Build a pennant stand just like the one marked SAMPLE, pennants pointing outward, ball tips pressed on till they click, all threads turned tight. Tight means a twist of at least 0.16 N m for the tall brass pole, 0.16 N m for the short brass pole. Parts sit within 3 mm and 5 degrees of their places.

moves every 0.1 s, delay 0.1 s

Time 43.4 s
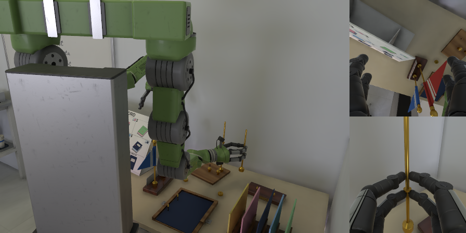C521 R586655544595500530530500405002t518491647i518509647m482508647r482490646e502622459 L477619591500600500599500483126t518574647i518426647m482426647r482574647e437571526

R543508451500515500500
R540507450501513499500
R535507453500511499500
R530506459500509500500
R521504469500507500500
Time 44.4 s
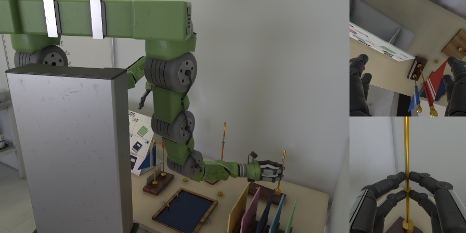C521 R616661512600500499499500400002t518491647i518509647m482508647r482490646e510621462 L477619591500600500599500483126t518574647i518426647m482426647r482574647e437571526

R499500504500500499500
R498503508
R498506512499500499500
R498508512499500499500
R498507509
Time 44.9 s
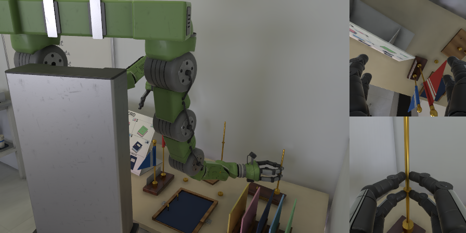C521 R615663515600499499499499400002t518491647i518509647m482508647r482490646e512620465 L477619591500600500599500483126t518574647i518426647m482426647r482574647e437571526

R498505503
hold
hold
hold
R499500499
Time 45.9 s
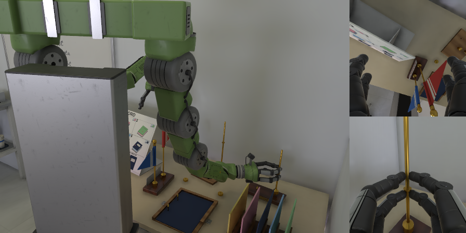C521 R615666517600498499499499400002t519490647i518509647m482508647r482490646e516618471 L477619591500600500599500483126t518574647i518426647m482426647r482574647e437571526

R498498498
hold
hold
R499499499
Rm500489496r500511495
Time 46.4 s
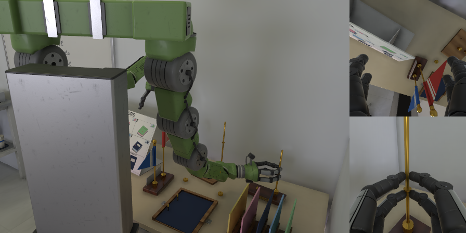C521 R615665517600499499499499400002t519491647i518509647m482508647r482490646e515619470 L477619591500600500599500483126t518574647i518426647m482426647r482574647e438571526

hold
R499498498
R499497498
R499496499
hold
R499496500
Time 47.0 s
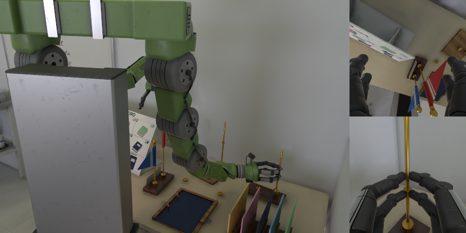C521 R615665517600499499499499400002t518491647i518509647m482508647r482490646e514619469 L477619591500600500599500483126t518574647i518426647m482426647r482574647e437571526

hold
hold
hold
R498499498
R497498498
R497498498
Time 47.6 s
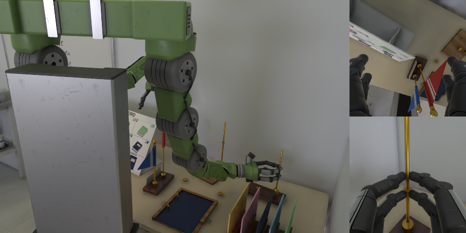C521 R615665517600499499499499400002t518491647i518509647m482508647r482490646e514619469 L477619591500600500599500483126t518574647i518426647m482426647r482574647e437571526

hold
hold
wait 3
R499501500
R499502500
R499503500
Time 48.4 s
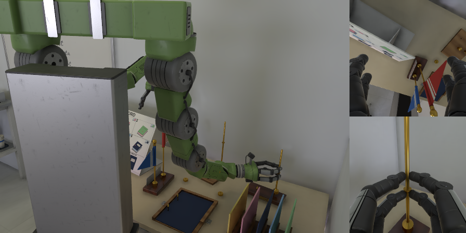C521 R615665517600499499499499400002t518491647i518509647m482508647r482490646e514619469 L477619591500600500599500483126t518574647i518426647m482426647r482574647e437571526

R499503499
R498505499500500500500
R499498499
hold
hold
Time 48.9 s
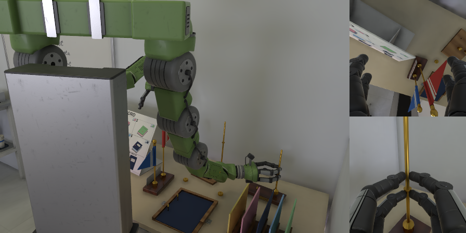C521 R615665517600498499499499400002t519491647i518509647m482508647r482490646e515619470 L477619591500600500599500483126t518574647i518426647m482426647r482574647e437571526

R499499499
hold
hold
R498498498
R498497499
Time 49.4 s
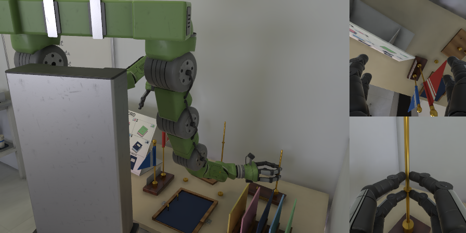C521 R615665517600498499499499400002t518491647i518509647m482508647r482490646e515619469 L477619591500600500599500483126t518574647i518426647m482426647r482574647e437571526

R499496499
R499495500
hold
hold
hold
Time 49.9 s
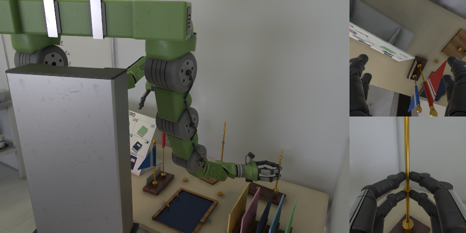C521 R615664517600498499499499400002t518491647i518509647m482508647r482490646e514619469 L477619591500600500599500483126t518574647i518426647m482426647r482574647e437571526

hold
R499499499
R499501498
R499502498
R499503498
R499503499
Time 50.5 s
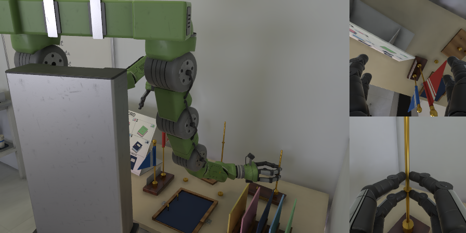C521 R615665517600498499499499400002t518491647i518509647m482508647r482490646e514619469 L477619591500600500599500483126t518574647i518426647m482426647r482574647e437571526

R498504499
R499498499500500500500
Rt500508497m500488494
R499499499
hold
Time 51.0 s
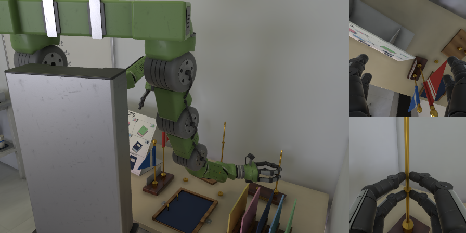C521 R615665517600498499499499400002t519491647i518509647m482508647r482490646e515619470 L477619591500600500599500483126t518574647i518426647m482426647r482574647e437571526

hold
hold
R498498499
R499497499
R499496499
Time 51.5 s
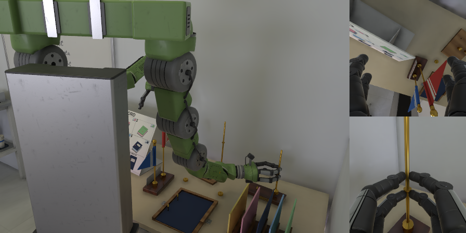C521 R615665517600498499499499400002t519491647i518509647m482508647r482490646e515619469 L477619591500600500599500483126t518574647i518426647m482426647r482574647e437571526

R499495499
hold
hold
hold
hold
R498499499
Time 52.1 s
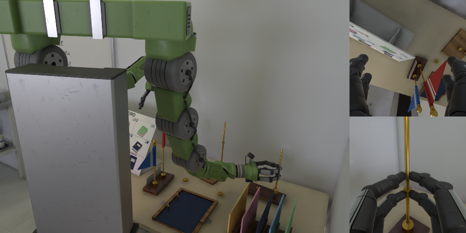C521 R615664517600498499499499400002t519491647i518509647m482508647r482490646e514619469 L477619591500600500599500483126t518574647i518426647m482426647r482574647e437571526

R497499499
hold
hold
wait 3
R499500500
R499502500
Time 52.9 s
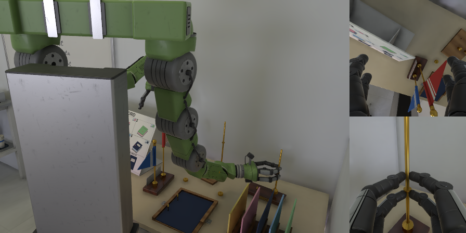C521 R614665517600498499499499400002t519491647i518509647m482508647r482490646e514619468 L477619591500600500599500483126t518574647i518426647m482426647r482574647e437571526

R498503500
R498503500
R499502499
R499502499
hold
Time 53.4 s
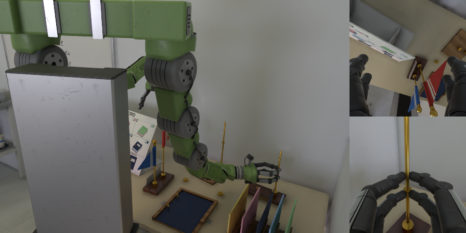C521 R614667517600498499499499400002t519491647i518509647m482508647r482490646e515619470 L477619591500600500599500483126t518574647i518426647m482426647r482574647e437571526

Rm500489496
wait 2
Rt500504499i500494498m500494498r500506498
Rt500500499i500499500m500500499r500501500
Rt500499500i500501500m500501500r500499500
Rt500499500i500502500m500502500r500499500
Rt500498500m500502500r500498500
Rt500497499i500503499m500503499r500498499
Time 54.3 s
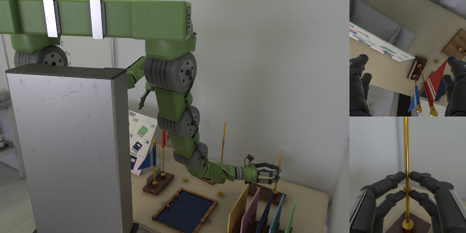C521 R614667517600498499499499400006t519488647i518510647m482510647r482488647e515618471 L477619591500600500599500483126t518574647i518426647m482426647r482574647e437571526

Rt500492499i500509499m500509499r500491499
Rr500492500
Rt500496500i500506500r500495501
hold
hold
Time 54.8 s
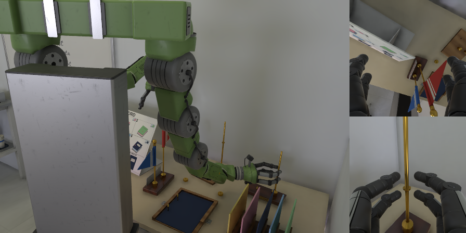C521 R614667517600498499499499400022t519481647i518519647m482519646r482481647e515618471 L477619591500600500599500483126t518574647i518426647m482426647r482574647e437571526

Rr500501500
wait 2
R495499499
R489498499500500501500
R480494501501501503500
R473486503503503506500
R473470507508507514500
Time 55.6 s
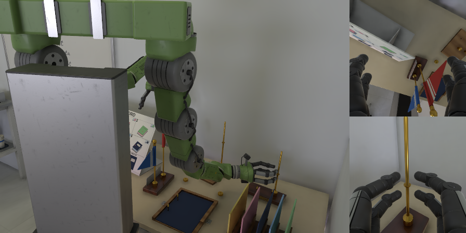C521 R609666518600501498498499400022t519481647i518519647m482519646r482481647e512620468 L477619591500600500599500483126t518574647i518426647m482426647r482574647e437571526

R479455510512511522500
R487446512516514527500
R494447512518516530500
R501453510520517531500
R506461506521517531500
